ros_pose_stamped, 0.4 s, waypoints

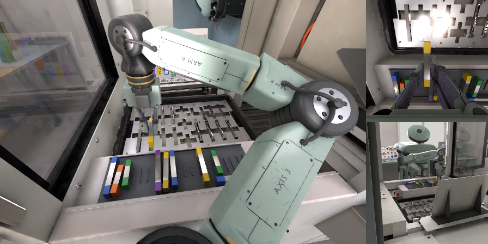R 580 42 234, -1 0 -100, 0 -100 0, 14. Base. Head -8 41. Camera 239 -11 541, 75 -10 -66, -14 -99 0
pose: {position: {x: 0.5804, y: 0.0420, z: 0.2335}, orientation: {x: -1.000, y: 0.001, z: 0.005, w: 0.000}}
gripper: {position: 0.0136}
base: {forward: 0.0000, left: 0.0000, turn_left: 0.000}
head: {pan: -0.137, tilt: 0.718}

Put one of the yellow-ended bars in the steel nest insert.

pose: {position: {x: 0.6877, y: 0.0165, z: 0.1467}, orientation: {x: -1.000, y: 0.001, z: -0.001, w: -0.001}}
gripper: {position: 0.0000}
base: {forward: 0.0000, left: -0.0001, turn_left: 0.000}
